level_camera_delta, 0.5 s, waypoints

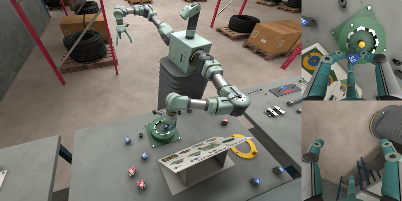R -270 548 1305, 0 100 0, 42 0 -91, 142, tips 0 -82 147, 71 41 147, -71 41 147. L 91 724 455, -12 99 0, -29 -4 96, 26, tips 0 24 148, 15 -12 148, -15 -12 147. Base. Camera 1702, 0 73 69, 100 0 0

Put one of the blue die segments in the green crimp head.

R501500500500500500500 L500514499502500500486t500474487i498518495m501517496 B500500500
